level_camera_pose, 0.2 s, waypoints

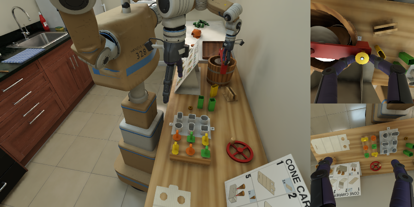R 41 307 447, 0 100 0, 39 0 92, 126, tips 0 -74 146, 0 74 147. L 434 537 1026, 0 100 0, -7 0 -100, 28, tips 0 22 145, 0 -22 146. Base. Camera 760, -4 65 76, 100 6 0
R510577362500600500539500592126t500500500i500500500 L609634506500600500493500400028t500500500i500500500 B500500500

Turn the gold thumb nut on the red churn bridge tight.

L609634506500600500505500400031t500502500i500498500
